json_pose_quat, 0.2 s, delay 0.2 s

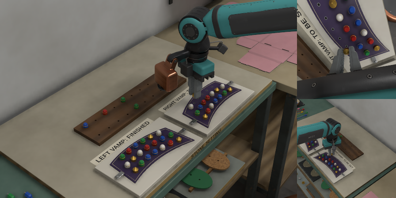R 479 238 874, 0 0 -100, -100 -8 0, 13. Camera -405 901 1648, 70 -40 -59, -51 -86 -3
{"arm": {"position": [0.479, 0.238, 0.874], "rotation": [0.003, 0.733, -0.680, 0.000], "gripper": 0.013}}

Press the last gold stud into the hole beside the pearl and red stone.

{"arm": {"position": [0.480, 0.238, 0.854], "rotation": [0.001, 0.733, -0.680, -0.001], "gripper": 0.000}}
